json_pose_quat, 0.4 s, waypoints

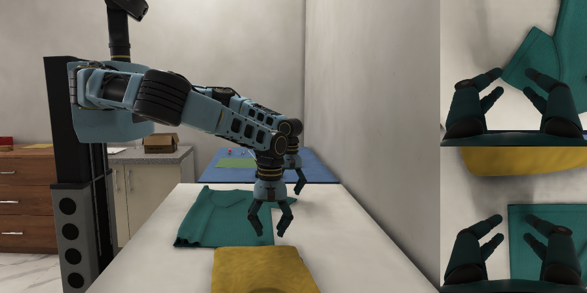R 507 -207 824, -1 0 -100, -100 0 1, 35, tips 19 -25 131, 19 26 131, -19 25 131, -19 -25 131. L 589 122 825, -1 0 -100, -100 0 1, 35, tips 18 25 131, 19 -25 131, -19 -25 131, -19 25 131. Base. Camera 476 -994 1173, -11 98 -17, 99 11 -3
{"right": {"position": [0.507, -0.207, 0.824], "rotation": [0.003, 0.707, -0.707, -0.002], "gripper": 0.035, "thumb": [0.019, -0.025, 0.131], "index": [0.019, 0.026, 0.131], "middle": [-0.019, 0.025, 0.131], "ring": [-0.019, -0.025, 0.131]}, "left": {"position": [0.589, 0.122, 0.825], "rotation": [0.003, 0.707, -0.707, -0.002], "gripper": 0.035, "thumb": [0.018, 0.025, 0.131], "index": [0.019, -0.025, 0.131], "middle": [-0.019, -0.025, 0.131], "ring": [-0.019, 0.025, 0.131]}, "base": [0.000, 0.000, 0.000]}

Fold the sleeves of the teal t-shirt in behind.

{"right": {"position": [0.506, -0.209, 0.796], "rotation": [0.001, 0.707, -0.707, 0.000], "gripper": 0.034, "thumb": [0.019, -0.026, 0.132], "index": [0.019, 0.025, 0.131], "ring": [-0.019, -0.026, 0.131]}, "left": {"position": [0.589, 0.125, 0.796], "rotation": [0.000, 0.707, -0.707, -0.001], "index": [0.019, -0.026, 0.131], "middle": [-0.019, -0.026, 0.131]}}
